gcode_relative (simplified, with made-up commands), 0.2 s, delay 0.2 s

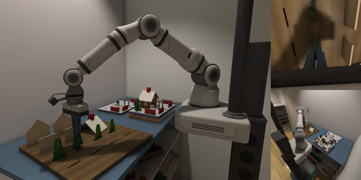R 501 479 99, 0 0 -100, 99 -14 0, 4. Base. Camera -17 958 387, 45 -88 -17, -89 -45 0

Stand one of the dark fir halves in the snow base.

G91 G1 X12.2 Y-36.7 Z36.3 A0.0 B0.0 C0.0 S0.0
